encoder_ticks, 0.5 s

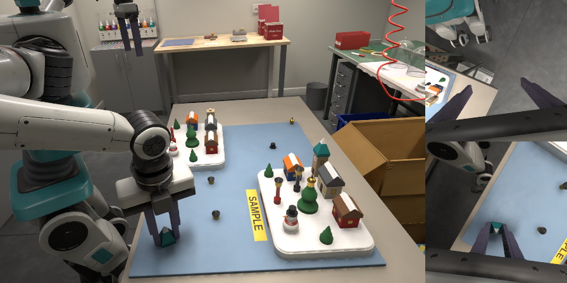R joints 69 131 -96 133 -88 63 -80, 150 -463 24, 2 12 -99, 98 -18 0, 29. L joints 131 54 -105 114 -61 97 -121, 373 235 264, 0 0 -100, 0 100 0, 128. Torso joints 372. Base. Camera 42 -856 473, 45 74 -51, 83 -55 -6
2830,3538,952,3565,1051,2762,1137,29,3537,2657,852,3340,1355,3157,668,128,372,0,0,2048

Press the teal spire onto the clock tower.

2832,3561,1094,3603,1139,2859,1191,19,3538,2656,853,3339,1355,3158,668,128,372,0,0,2048
